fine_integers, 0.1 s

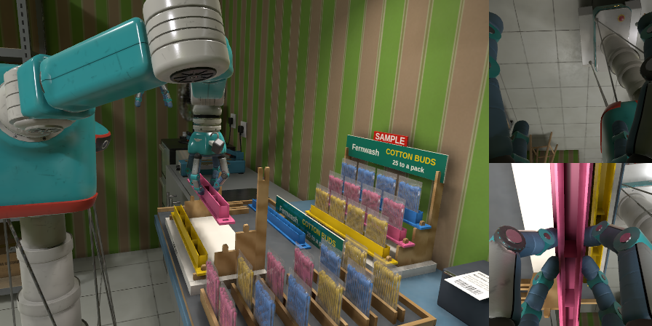R 346 -261 162, 0 -1 -100, -64 77 -1, 25, tips 0 -19 122, 20 0 122, 0 19 122, -20 0 122. L 332 269 321, 0 -1 -100, 62 -78 0, 126, tips 0 73 123, 73 0 123, 0 -73 123, -73 0 123. Base. Camera 108 -936 372, 43 88 -21, 90 -43 3
34588,-26124,16166,10625,-29504,139,2487,0,-1912,12190,1977,0,12196,0,1915,12232,-1959,0,12210,33235,26897,32128,29630,10308,-43,12610,0,7273,12312,7281,0,12308,0,-7281,12308,-7281,0,12308,0,0,0

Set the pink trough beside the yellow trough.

34586,-26061,13670,10634,-29520,132,988,0,-993,11765,676,-100,11596,0,586,11623,-560,-100,11610,33243,26889,32137,29631,10308,-40,12610,0,7273,12311,7281,0,12307,0,-7281,12308,-7280,0,12308,23,0,4
